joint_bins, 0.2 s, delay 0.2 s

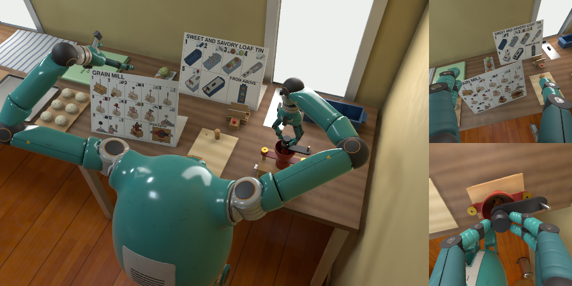R joints 110 81 -80 111 -69 95 -25, 413 -266 236, -8 -3 -100, -19 -98 5, 30, tips 0 -24 146, 12 23 147, -12 24 147. L joints 95 131 -30 122 -62 76 -74, 341 365 512, 79 -7 -61, -22 -96 -18, 126, tips 0 75 145, 12 -74 147, -12 -74 147. Torso joints 463. Base. Camera -520 -388 1338, 58 26 -77, 36 -93 -4

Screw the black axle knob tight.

123 127 133 131 123 130 67 82 128 127 128 128 129 128 128 128 128 127 128 128 128 128 128 128 255 128 128 128 128 128 128 128 128 128 129 128 128 128
